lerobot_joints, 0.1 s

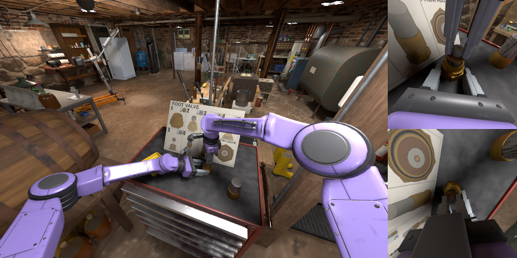R joints 127 1 37 71 -10 -77 141, 574 -47 78, 0 0 -100, -99 -16 0, 20. L joints 82 38 78 92 141 20 -74, 569 -30 20, 26 -87 -41, -96 -28 0, 51. Torso joints 793. Base. Camera 138 4 566, 82 4 -57, 5 -100 0
{"right_j1.pos": 126.5, "right_j2.pos": 0.6, "right_j3.pos": 37.0, "right_j4.pos": 71.2, "right_j5.pos": -10.4, "right_j6.pos": -77.2, "right_j7.pos": 140.8, "right_grip.pos": 21, "left_j1.pos": 82.0, "left_j2.pos": 37.8, "left_j3.pos": 77.5, "left_j4.pos": 92.2, "left_j5.pos": 140.7, "left_j6.pos": 20.3, "left_j7.pos": -74.5, "left_grip.pos": 55, "t1.pos": 792.7, "forward.pos": 0.0, "left.pos": 0.0, "turn_left.pos": 0.0}

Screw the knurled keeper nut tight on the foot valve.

{"right_j1.pos": 126.4, "right_j2.pos": 0.2, "right_j3.pos": 36.9, "right_j4.pos": 70.9, "right_j5.pos": -10.6, "right_j6.pos": -77.5, "right_j7.pos": 140.7, "right_grip.pos": 36, "left_j1.pos": 81.9, "left_j2.pos": 37.7, "left_j3.pos": 77.6, "left_j4.pos": 92.2, "left_j5.pos": 140.7, "left_j6.pos": 20.2, "left_j7.pos": -74.5, "left_grip.pos": 44, "t1.pos": 792.6, "forward.pos": 0.1, "left.pos": 0.0, "turn_left.pos": 0.0}
